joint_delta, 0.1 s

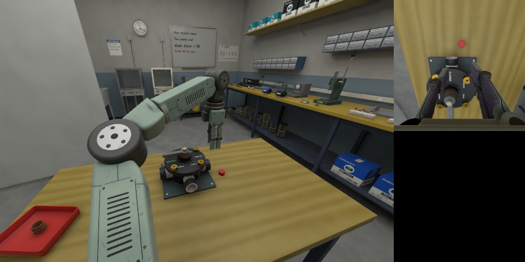R joints -4 121 82 72 62 106 27, 657 -335 179, 0 1 -100, -98 20 0, 45. Torso joints 566. Base. Camera 238 -43 469, 80 -42 -43, -46 -89 0

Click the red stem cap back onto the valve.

R530475522527515461461500 B500500500
